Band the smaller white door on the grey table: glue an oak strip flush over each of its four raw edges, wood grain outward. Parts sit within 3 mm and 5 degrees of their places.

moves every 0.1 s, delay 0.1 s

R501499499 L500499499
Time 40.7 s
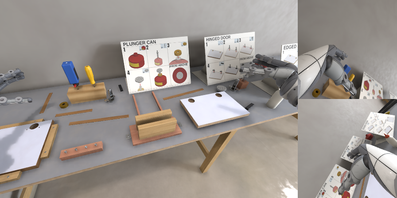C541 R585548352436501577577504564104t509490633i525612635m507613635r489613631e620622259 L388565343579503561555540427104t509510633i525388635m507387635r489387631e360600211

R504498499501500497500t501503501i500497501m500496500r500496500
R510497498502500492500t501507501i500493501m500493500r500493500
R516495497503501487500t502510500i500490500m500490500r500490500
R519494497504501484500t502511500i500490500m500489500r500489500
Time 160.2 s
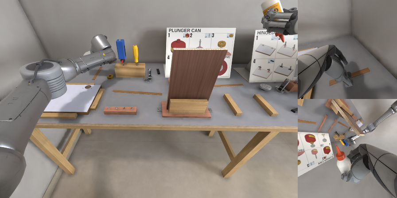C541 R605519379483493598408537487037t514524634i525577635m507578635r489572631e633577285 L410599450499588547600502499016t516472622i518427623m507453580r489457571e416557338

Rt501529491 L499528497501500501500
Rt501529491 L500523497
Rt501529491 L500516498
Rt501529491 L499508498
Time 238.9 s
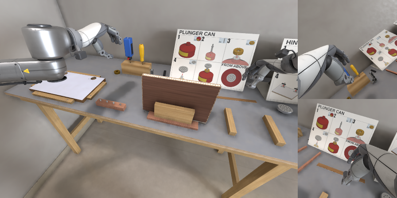C541 R605581372464593511523497597017t516528623i518573624m507547581r489543571e645562264 L464546382535575557460567437047t513481634i525417635m506417635r489417631e357534294

B501490508
hold
hold
hold
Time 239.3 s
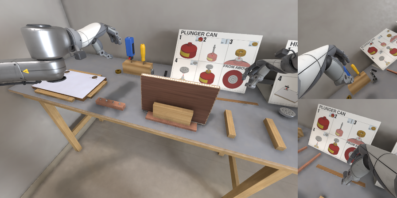C541 R605580372465593511523497597017t516528623i518573624m507547581r489543571e648562265 L464546382535574557460567437047t513481634i525417635m506417635r489417631e360534292

hold
hold
hold
hold
R495507506
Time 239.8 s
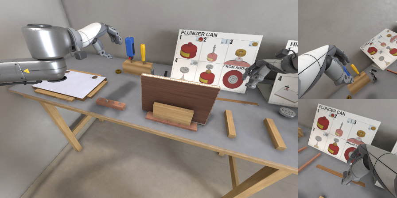C541 R606581372464593511523497597017t516528623i518573624m507547581r489543571e647562265 L464547382535574557460567437047t513481634i525417635m506417635r489417631e360534292

R492517513
R492526513
R494530509500501500500
R497527504
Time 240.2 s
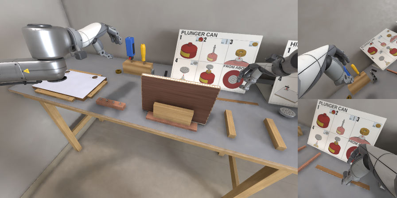C541 R603588377464593510523498597017t516528623i518573624m507547581r489543571e646566268 L464547382535574557460567437047t513481634i525417635m506417635r489417631e360534292

R499520500
R500511499
hold
hold
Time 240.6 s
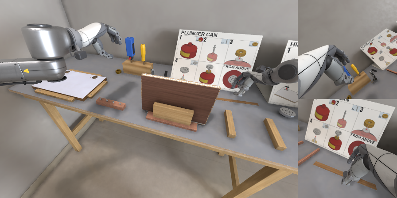C541 R603597378464593511523498597017t516528623i518573624m507547581r489543571e645570268 L464546382535574557460567437047t513481634i525417635m506417635r489417631e360534292

hold
R499511499
R498523500
R498528500
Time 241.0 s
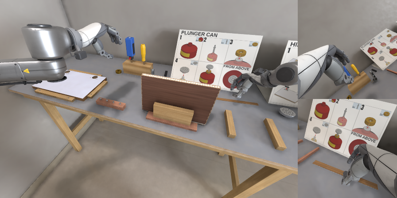C541 R603599378465593511524498597017t516528623i518574624m507547581r489543571e645571268 L464546382535574557460567437047t513481634i525417635m506417635r489417631e360534292

R498527500501499500500
R498520500
R499512499
hold
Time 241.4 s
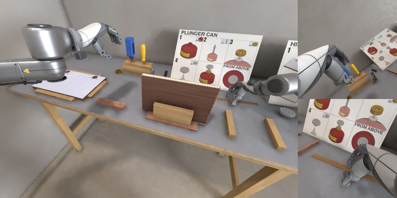C541 R602611379464593511523497597017t516528623i518574624m507547581r489543571e644577267 L464547382535574557460567437047t513481634i525417635m506417635r489417631e360534292

R500501499
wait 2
Rt500503500i500497500
Rt501505500i501495500
hold
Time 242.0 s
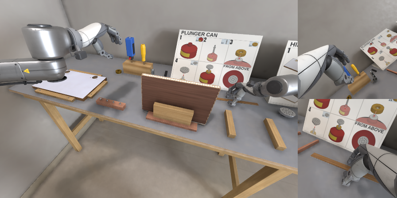C541 R602612379464593511523497597015t516529622i518572624m507547581r489543571e644577267 L464547382535574557460567437047t513481634i525417635m506417635r489417631e360534292

Rt501504500i501495500
Rt501504500i500495500
Ri500495500
Rt500504501i500495500
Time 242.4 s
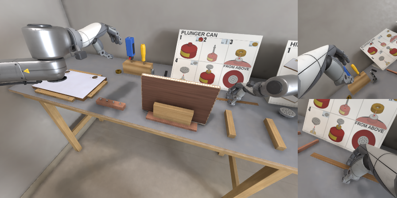C541 R602612379464593511523497597006t517534622i519566624m507547581r489543571e644577267 L464547382535574557460567437047t513481634i525417635m506417635r489417631e360534292

Rt500504501i500495500
Rt500499500i500499500
Rt500502499i501496498m500500498r500500499
R499499499t500503498i501496497m500500496r500500497
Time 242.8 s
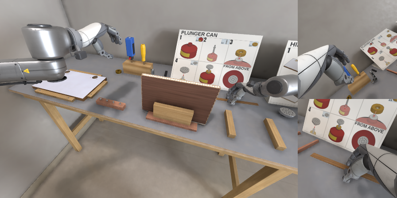C541 R602612379464593511523497597004t517536622i519564624m507547580r489543571e644577267 L464546382535574557460567437047t513481634i525417635m506417635r489417631e360534292

R499496499t500504499i500495498
R500493499i500496498m500500496r500500497
R500491499i500497499m500500497r500500497
R500489499m500500497r500501498
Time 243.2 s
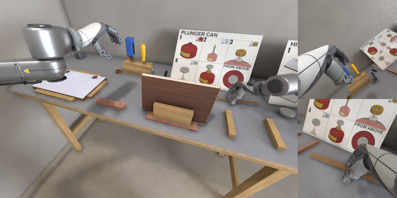C541 R602611379464593511523497597004t517535622i519564624m507547576r489543568e644577267 L464547382535574557460567437047t513481634i525417635m506417635r489417631e360534292

R499486499r500501498
R499483499
R500481499
R500485499
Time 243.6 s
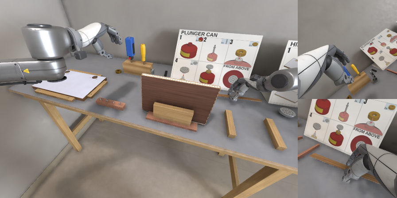C541 R602604378464593511523497597004t517535622i518564624m507547573r489544565e644574267 L464546382535574557460567437047t513481634i525417635m506417635r489417631e360534292

R499492499
hold
hold
hold
R490486496500501500500
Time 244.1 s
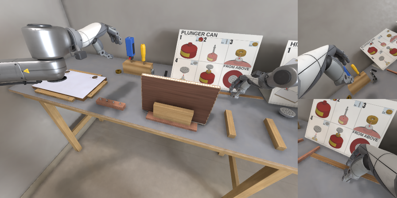C541 R602602378464593511523497597004t517535622i518564624m507547573r489544565e645572268 L464547382535574557460567437047t513481634i525417635m506417635r489417631e360534292

R480472493e498492508
R474464491499502500500
R471461491
R470459490499501500500
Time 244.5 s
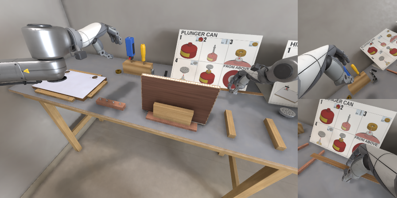C541 R594592376464593511525498597004t517535622i518564624m507547573r489544565e644568270 L464546382535574557460567437047t513481634i525417635m506417635r489417631e360534292

R469460490499502500500
R469459490t500504499i501496498
R469460489499501501500i501495498m500501499r500501499
R469461488499502501500
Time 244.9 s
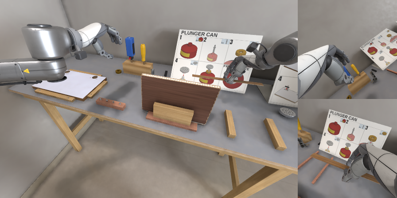C541 R583577373465593512527498596004t517535622i518564624m507547573r489544565e642559277 L464547382535574557460567437047t513481634i525417635m506417635r489417631e360534292

R467462488
R464468486499501500500m500500499r500500499
R459474484
R456484483
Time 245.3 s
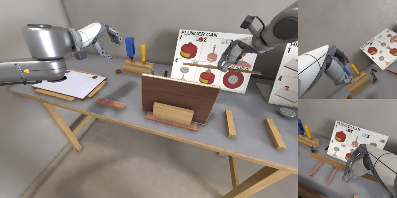C541 R568560368464593512529499596005t517535622i519564624m507548573r489545564e637550286 L464547382535574557460567437047t513481634i525417635m506417635r489417631e360534292

R455492481e478494526
R454497480500500501500
R453499480
R454500480
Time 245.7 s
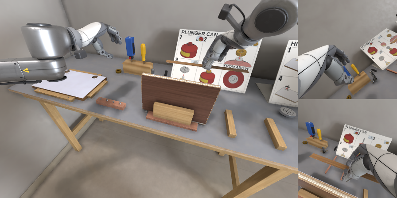C541 R549554360464593512530500595004t517535623i519564624m507548572r489545564e628546296 L464546382535574557460567437047t513481634i525417635m506417635r489417631e360533292

R456501481
R466505485499500500500
R478507490
R490505495
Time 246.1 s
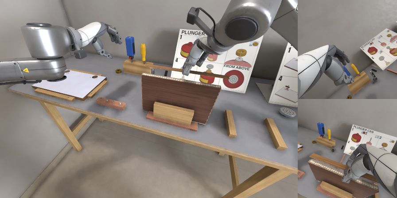C541 R530555352464593512531500595004t517535623i519564624m507548572r489545564e617543306 L464546382535574557460567437047t513481634i525417635m506417635r489417631e360533292

Ri500497499
Rm500500501r500500501
hold
hold
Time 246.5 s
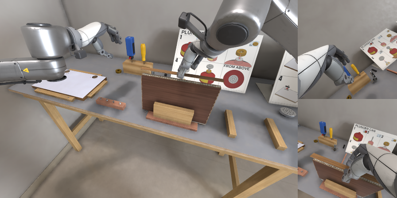C541 R525557351464593511531500595004t517535622i519564624m507548572r489545564e615543308 L464546382535574557460567437047t513481634i525417635m506417635r489417631e360533292

hold
hold
hold
R501499498
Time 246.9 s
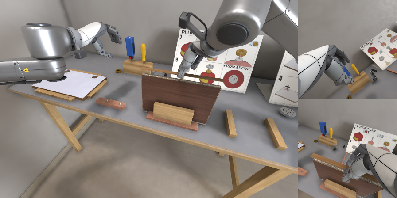C541 R525557351464593511531500595004t517536622i518564624m507548573r489545564e615543308 L464546382535574557460567437047t513481634i525417635m506417635r489417631e360533292

hold
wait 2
R501506500501500500500
R502512501
R502512500501500500500
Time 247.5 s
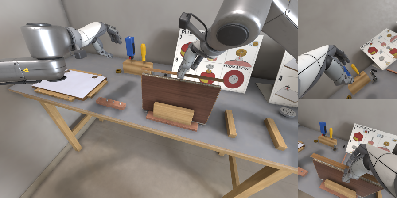C541 R525558351464593512531500595004t517536622i518564624m507548573r489545564e615543308 L464546382535574557460567437047t513481634i525417635m506417635r489417631e360533292

R501508499e501509500
R500505499e500510501
R500504499e499507501
R500504499e500504500
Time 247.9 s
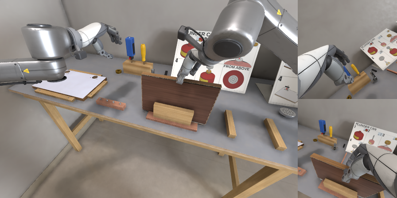C541 R526563351464593512531499595004t517536622i518564624m507548573r489545564e616548308 L464547382535574557460567437047t513481634i525417635m506417635r489417631e360534292

R501503498
hold
R501501499
hold
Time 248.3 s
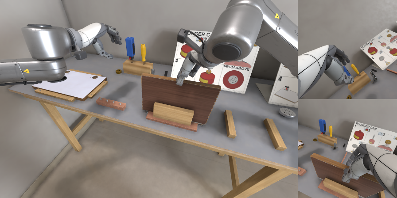C541 R526564351464592513531499595004t517536622i518565624m507548573r489545564e616548308 L464547382535574557460567437047t513481634i525417635m506417635r489417631e360534292

hold
Rt500502499
R501500499t500501500i500499500
R501499499t500499500i500501500
R501498498
R500495498t500499500i500502500
R500493497t500498500i500503500m500500501r500500501
R498495492t499496500i499505499m500499504r500499504
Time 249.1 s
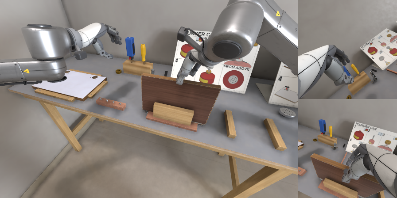C541 R525563351464593512531499595006t517535622i518566624m507548573r489545564e616548308 L464547382535574557460567437047t513481634i525417635m506417635r489417631e360534292

R497497488m500499505r500499505
R498500490t500498500m500500505r500499505
R499503494m500500504
R500505497
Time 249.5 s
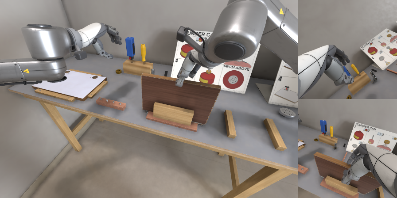C541 R524562347464593513531499595011t517531622i518571624m507547578r489544570e615546308 L464547382535574557460567437047t513481634i525417635m506417635r489417631e360534292

R501504498i500499500r500500501
R501502499
hold
hold
R506490495501500499500t499498500i499503501
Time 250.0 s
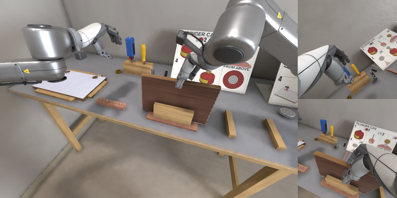C541 R524563347464593513531499595010t517532622i518569623m507547580r489544571e616547308 L464547382535574557460567437047t513481634i525417635m506417635r489417631e360534292

R512478490504499498500t499494500i499508501e510479490
R522472482508498496500t499491500i499510500e523470478
R532472475511497493500t498489500i499511500e530472469
R537473473512497492500t498491501i499508501
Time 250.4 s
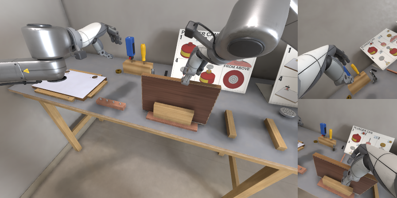C541 R530556343467593518529492595019t516527622i517576624m507547580r489544571e621539303 L464547382535574557460567437047t513481634i525417635m506417635r489417631e360534292

R537474473512497492500
R536475474511497492500
R534476475511497492500
R527480479509498493500
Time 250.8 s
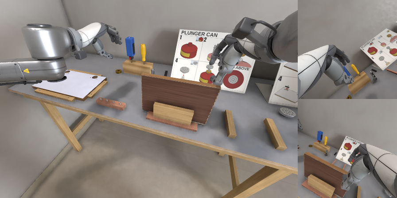C541 R546545333477591534522471593031t514518623i516584625m507547580r489544571e635530286 L464546382535574557460567437047t513481634i525417635m506417635r489417631e360534292

R519486485506499495500
R510492492503499498500
hold
hold
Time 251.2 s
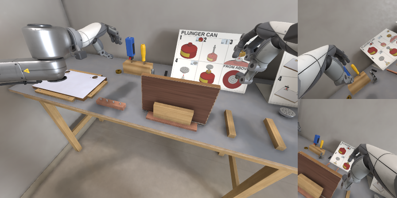C541 R555538327483589543518460590031t514518623i516584625m507547580r489544571e642527272 L464546382535574557460567437047t513481634i525417635m506417635r489417631e360534293

hold
hold
hold
hold
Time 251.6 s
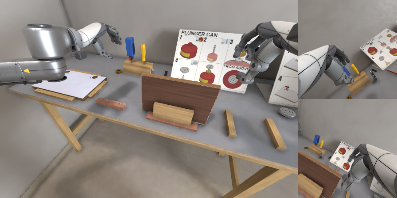C541 R555538327483589543518460590031t514518623i516584625m507547580r489544571e642527272 L464547382535574557460567437047t513481634i525417635m506417635r489417631e360534292

hold
hold
hold
hold
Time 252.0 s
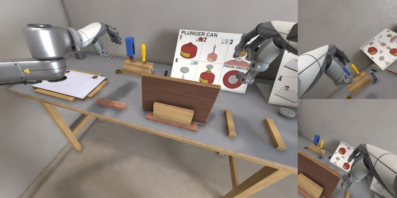C541 R555538327483589543518460590031t514518623i516584625m507547580r489544571e642527272 L464546382535574557460567437047t513481634i525417635m506417635r489417631e360534292

hold
hold
hold
hold
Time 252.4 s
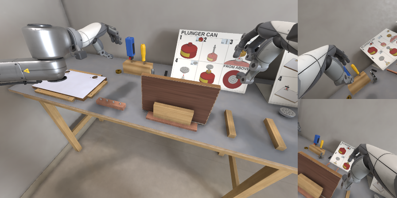C541 R555538327483589543518460590031t514518623i516584625m507547580r489544571e642527272 L464546382535574557460567437047t513481634i525417635m506417635r489417631e360534292

done
